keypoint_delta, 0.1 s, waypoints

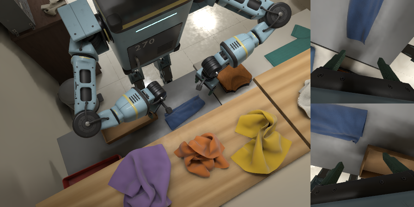R -44 950 358, -1 100 3, -55 2 -83, 110. L 210 954 474, 0 100 1, -64 0 77, 90. Base. Camera 1045, -5 93 37, 100 6 0

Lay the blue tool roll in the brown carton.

R514501489472500513525500486 L500506489499500499501499500 B500500500
